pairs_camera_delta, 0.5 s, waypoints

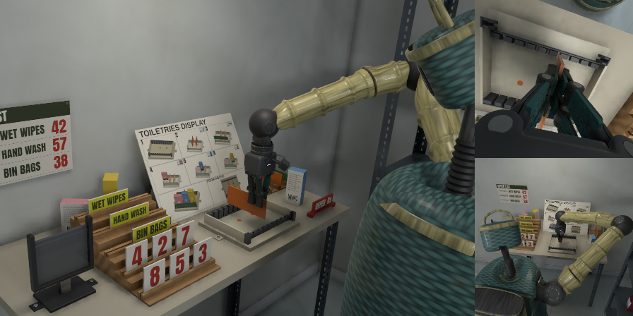R 58 122 1348, -7 94 33, -66 20 -72, 3. Base. Camera 659, 7 -94 -33

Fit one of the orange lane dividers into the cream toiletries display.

position x=-1 y=+10 z=+2 rotation rx=-0.5 ry=-0.1 rz=+0.1 grip=-3 | base forward=+0 left=+0 turn_left=+0.0
